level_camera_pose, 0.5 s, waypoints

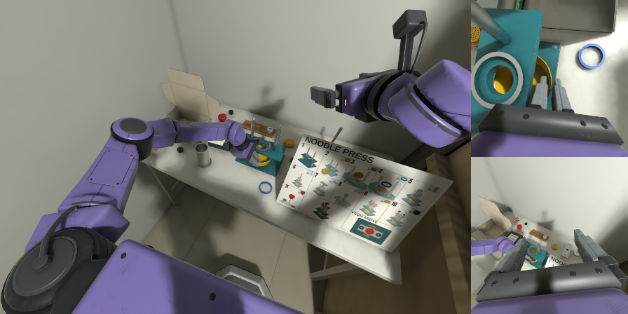R 226 207 354, -2 43 90, 97 -22 13, 94. L 94 645 476, 52 85 -6, -44 20 -87, 14. Base. Camera 693, 0 79 62, 100 0 0
R556552339498543590597478513094 L524661369552585494456520413014 B500500500

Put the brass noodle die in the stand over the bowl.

R556552338 L524661370555583503457532416015
